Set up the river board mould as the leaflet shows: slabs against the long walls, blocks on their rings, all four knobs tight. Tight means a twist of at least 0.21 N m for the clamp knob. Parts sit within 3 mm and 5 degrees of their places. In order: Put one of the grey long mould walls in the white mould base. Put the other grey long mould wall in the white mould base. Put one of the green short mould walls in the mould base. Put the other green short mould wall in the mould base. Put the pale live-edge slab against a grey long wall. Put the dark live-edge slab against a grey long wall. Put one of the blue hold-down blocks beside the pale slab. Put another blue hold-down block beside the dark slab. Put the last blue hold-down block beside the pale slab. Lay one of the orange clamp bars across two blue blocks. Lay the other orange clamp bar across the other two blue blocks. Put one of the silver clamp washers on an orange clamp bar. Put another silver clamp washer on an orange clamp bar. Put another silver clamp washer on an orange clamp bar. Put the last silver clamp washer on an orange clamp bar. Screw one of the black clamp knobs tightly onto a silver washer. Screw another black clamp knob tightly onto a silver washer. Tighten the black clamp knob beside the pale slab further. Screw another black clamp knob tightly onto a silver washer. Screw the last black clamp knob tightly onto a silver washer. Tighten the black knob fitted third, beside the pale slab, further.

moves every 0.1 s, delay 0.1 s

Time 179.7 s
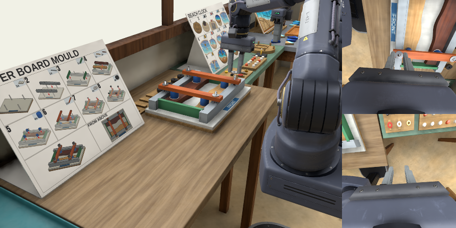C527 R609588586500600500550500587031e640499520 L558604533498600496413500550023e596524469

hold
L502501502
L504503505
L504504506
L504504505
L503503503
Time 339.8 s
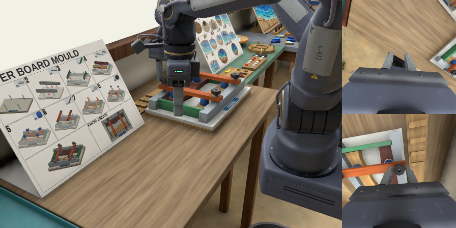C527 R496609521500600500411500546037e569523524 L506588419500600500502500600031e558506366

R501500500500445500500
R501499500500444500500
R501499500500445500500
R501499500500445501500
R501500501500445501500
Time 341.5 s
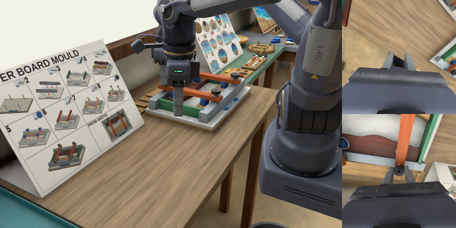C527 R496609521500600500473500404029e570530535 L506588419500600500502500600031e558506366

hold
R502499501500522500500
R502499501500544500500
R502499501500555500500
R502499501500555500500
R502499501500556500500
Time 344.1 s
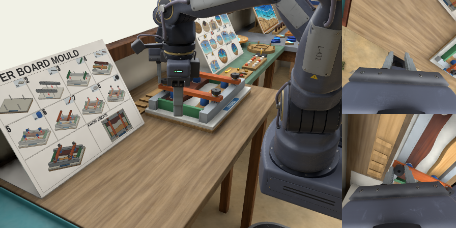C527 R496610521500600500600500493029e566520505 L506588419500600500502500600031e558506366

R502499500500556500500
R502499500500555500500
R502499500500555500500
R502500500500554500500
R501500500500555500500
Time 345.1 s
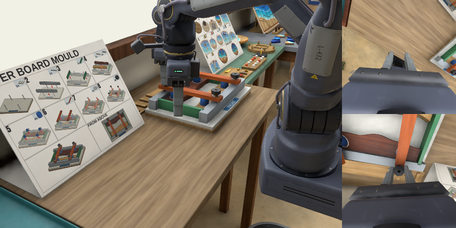C527 R496610521500600500474500403029e562524489 L506588419500600500502500600031e558506366

hold
R501499500500500500514
R501499500500500500508
hold
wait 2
R502500501
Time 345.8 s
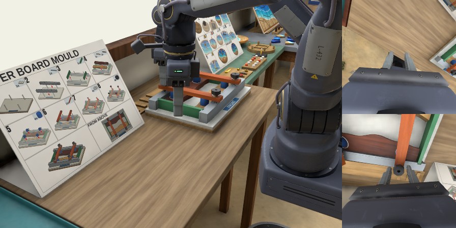C527 R496609521500600500474500404039e562524488 L506588419500600500502500600031e558506366

R502500501500497500500
R502500501500478500500
R501499501500458500500
R501499500500447500500
R501499500500444500500
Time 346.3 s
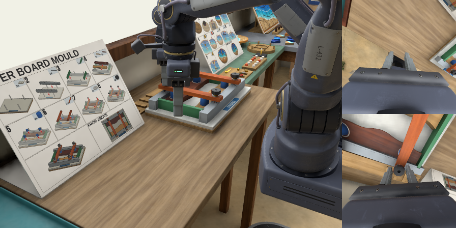C527 R496610521500600500502500400037e563523491 L506588419500600500502500600031e558506366

R501499500499445500500
R501499501499445500500
R501499501500445500500
R502499500500445500500
R502499500500445500500
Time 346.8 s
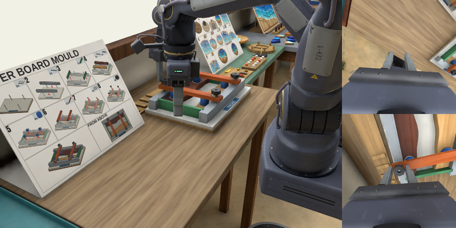C527 R496610521500600500584500446037e565520499 L506588419500600500502500600031e558506366

R501499501500445501500
R501500500500444500500
R501499500500444500500
R501499500500445500500
R502499501500445500500
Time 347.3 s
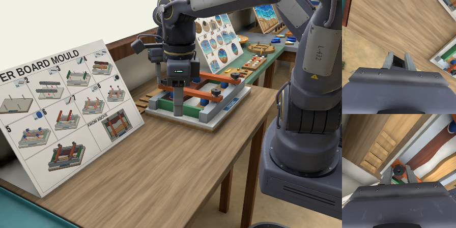C527 R496610521500600500591500541037e567520507 L506588419500600500502500600031e558506366

R502500500500446500500
R501499500500449500500
R501499500500466500500
hold
R501500500500498500500
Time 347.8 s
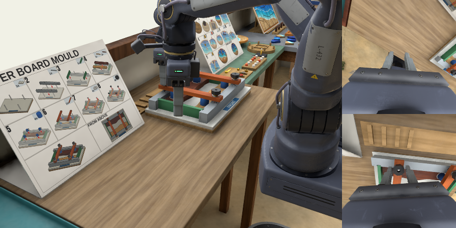C527 R496610521500600500531500595037e568520515 L506588419500600500502500600031e558506366

R501500500500500500463
hold
hold
hold
hold
hold
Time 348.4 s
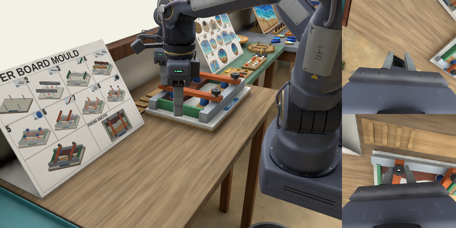C527 R496610521500600500526500596029e568520515 L506588419500600500502500600031e558506366

hold
hold
R501499501500520500500
R501499501500540500500
R501499501500550500500
R501499501500550500500
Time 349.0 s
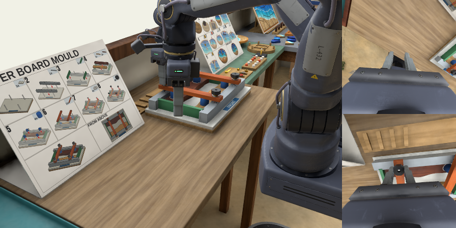C527 R496610521500600500558500582029e568520513 L506588419500600500502500600031e559506366

R501499501500552500500
R502499501500548500500
R502499501500532500500
hold
hold
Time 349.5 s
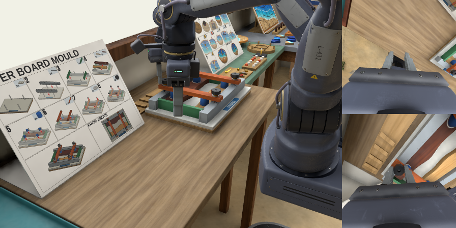C527 R496610521500600500597500523029e566520506 L506588419500600500502500600031e558506366

hold
R502499501500516500500
R502499501500530500500
R502499501500525500500
hold
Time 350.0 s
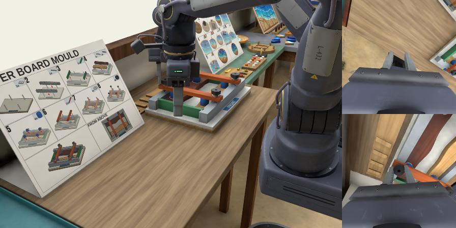C527 R496610521500600500600500498029e566520505 L506588419500600500502500600031e558506366

hold
hold
hold
R502499501500513500500
R502499501500523500500
R502499501500519500500
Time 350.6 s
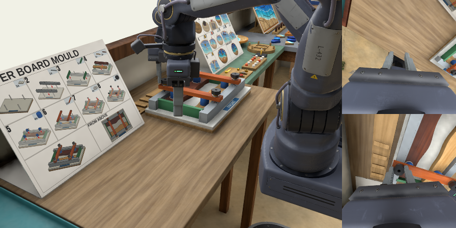C527 R496610521500600500599500484029e566520504 L506588419500600500502500600031e558506366

hold
R502499501500503500500
hold
R502499501500502500514
R502499501500502500508
hold
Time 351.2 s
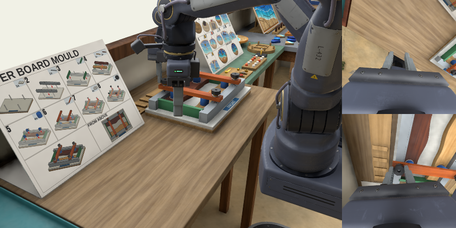C527 R496610521500600500596500473029e565520502 L506588419500600500502500600031e558506366

hold
R501498500 L502499501500500500507
R501491500 L504500506
R502482500 L508501515
R506467502500499500500 L514502528500499500500
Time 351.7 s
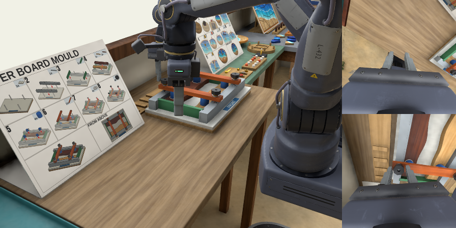C527 R496608521500600500596500472037e566520502 L506588421500600500502500600034e559506367

R512455506500497500500 L518503539
R524455513500494500500 L521504547500498500500
R536465520500492500500e533475506 L523505549
R545480524500490500500 L523505549500498500500
R550490526500488500500 L523505550
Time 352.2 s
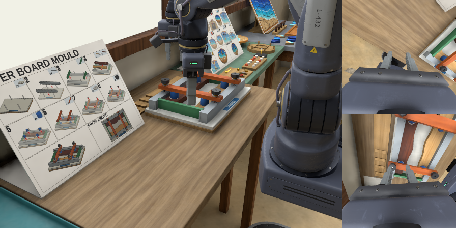C527 R507589527500600500598500480037e577510504 L515591442500600499499501600038e566495393

R552498527500487500500 L522505550501498500500
R552499528500488500500 L522505550
R551499527500488499500 L522505549501498500500e514503544
R552499527500488499500 L523505550
R551500527500488500500 L523505549501498500500
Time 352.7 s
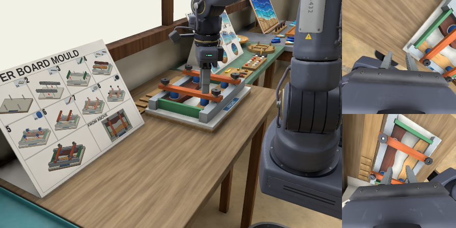C527 R532588542500600500600500503037e598500512 L526594468500600499496501600038e573494418

R551500527501488500500 L522505549
R550499526501488499500 L521505548501498500500
R551499526500488499500 L521506546
R552499527500488499500 L517510536
R551499527500488500500 L511512523
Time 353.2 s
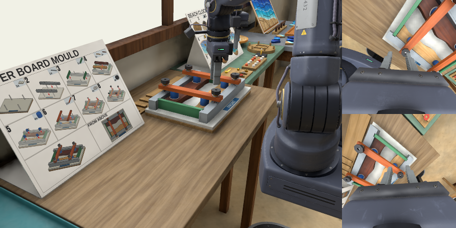C527 R559588556500600500597500524037e618497519 L536597493500600500493500600038e579499438

R551499526500488500500 L504510510501499500500
R551499526500488499500 L502505503
R552499526501488499500 L501502499
R549499525501488499500 L500501499
R543499522501490500500
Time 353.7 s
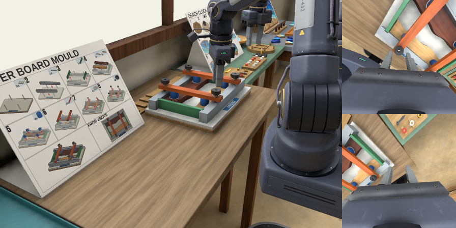C527 R584588570500600500590500544037e635498520 L538601497500600500492500600038e579502444

R532499516500493500500
R517499508500496500500
hold
hold
hold
hold
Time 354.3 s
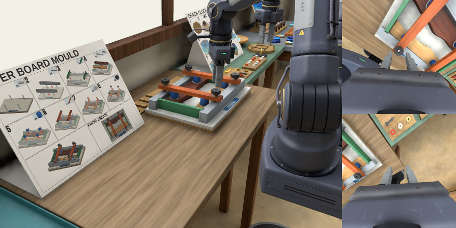C527 R595588577500600500585501552037e640498520 L538601497500600500492500600038e579502444

hold
R499499497 L500499498
hold
hold
L500500498
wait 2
L500502499
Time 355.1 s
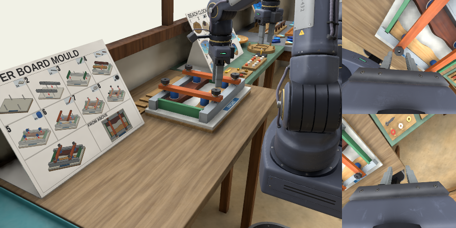C527 R595588576500600500585500552037e640498520 L538601497500600500492500600038e579502444

L499507499500501500500
L499513499
L499517498
L500516498
L501513498
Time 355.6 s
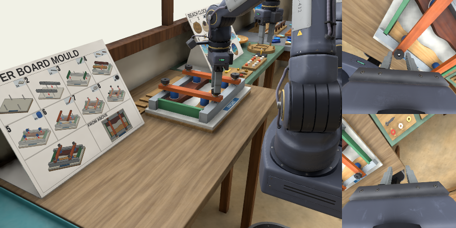C527 R595588576500600500585500552037e640498520 L537607497500600500493500600038e578503446

L501508499
hold
hold
L500499499500500500462
hold
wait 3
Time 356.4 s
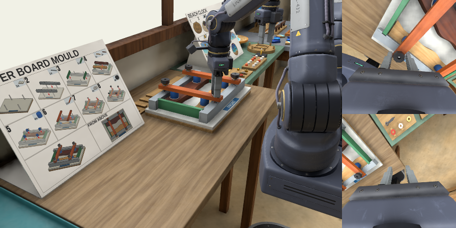C527 R595588576500600500585500552037e640498520 L537610497500600500493500600038e577504448

hold
hold
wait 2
L500500498500521500500e494499498
L500500498500542500500
L500500498500551500500
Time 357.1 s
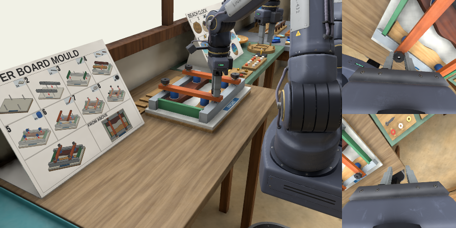C527 R595588576500600500585500552037e640498520 L537610497500600500503500600029e577504448

L500500498500551500500
L500500498500553500500
L500500498500554500500
L500500498500553500500e481499492
L500500498500552500500
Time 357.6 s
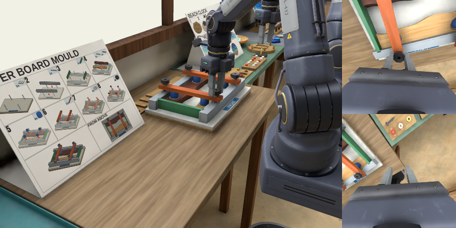C527 R595588576500600500585500552037e640498520 L538610497500600500581500558029e566502443

L500500498500553500500
L499500497500553500500
L499500497500553500500
L499500497500553500500e484502494
L499500497500553500500
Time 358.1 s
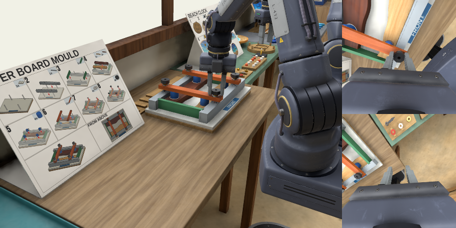C527 R595588576500600500585500552037e640498520 L538610497500600500596500471029e556502439

L499500498500553500500
L499500498500553500500
L498500498500550500500
L498500498500533500500
L498500498500514500500
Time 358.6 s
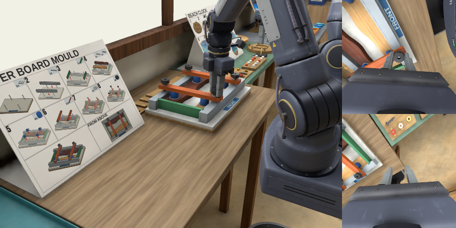C527 R595588576500600500585500552037e640499520 L538610497500600500536500407029e548504435

hold
hold
L500500498500516501500
L500500498500527501500
L500500499500522500500
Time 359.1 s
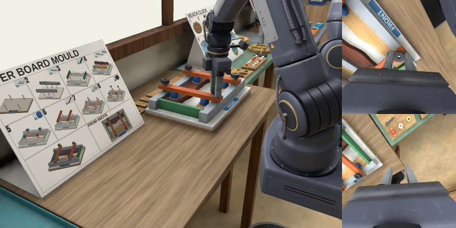C527 R595588576500600500585500552037e640499520 L537610497500600500519500402031e546504435

hold
hold
hold
L501500498500502500515
L501500498500502500506
L501500498500501500500
